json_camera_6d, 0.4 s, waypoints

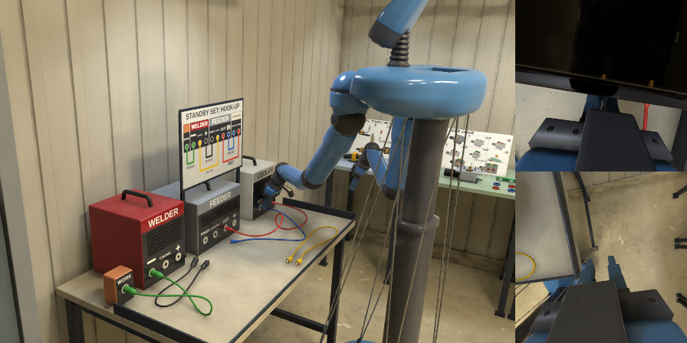R 492 79 2313, -33 84 43, 49 -24 84, 26. L 38 174 2226, -37 81 45, 50 -23 83, 13. Base. Camera 1713, 3 -96 -29
{"right": {"position": [0.492, 0.079, 2.313], "rotation": [-0.809, -0.485, 0.332, 0.488, -0.240, 0.839], "gripper": 0.026}, "left": {"position": [0.038, 0.174, 2.226], "rotation": [-0.781, -0.535, 0.322, 0.503, -0.234, 0.832], "gripper": 0.013}, "base": [0.000, 0.000, 0.000]}

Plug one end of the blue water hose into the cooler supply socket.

{"right": {"position": [0.490, 0.079, 2.314], "rotation": [-0.810, -0.483, 0.333, 0.488, -0.240, 0.839], "gripper": 0.026}, "left": {"position": [0.020, 0.170, 2.236], "rotation": [-0.779, -0.542, 0.315, 0.502, -0.236, 0.832], "gripper": 0.000}, "base": [0.000, 0.000, 0.000]}
